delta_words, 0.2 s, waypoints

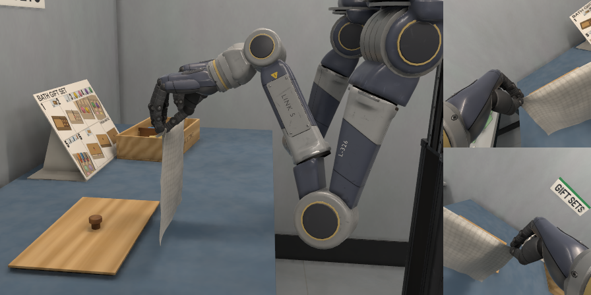R -91 185 1079, -41 91 -2, -91 -41 7, 0, tips 16 33 123, 21 46 124, 6 48 126, -13 47 122, -28 49 109. L -108 184 862, -40 91 8, 91 41 -7, 0, tips 15 -38 123, 22 -48 125, 6 -46 125, -13 -47 122, -27 -49 109. Base. Camera 475, 0 26 97, 100 -2 0

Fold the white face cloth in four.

R left 10 down 9 away 2 tipright 1t503532486i497483491m498489494r500500500l500501500 L left 9 down 9 away 2 tipright 1t504471485i497520490m499509495r500500500l500500500
